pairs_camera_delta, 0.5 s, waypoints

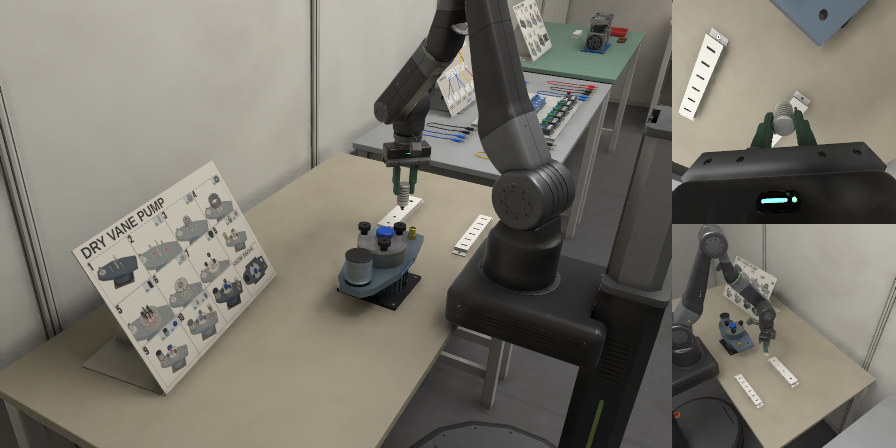R 171 -88 1553, -1 87 49, -98 8 -18, 29. Base. Camera 799, 1 -88 -48

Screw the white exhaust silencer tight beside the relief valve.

position x=-30 y=+31 z=-114 rotation rx=+0.0 ry=-29.3 rz=-16.0 grip=-10 | base forward=+0 left=+0 turn_left=+0.0
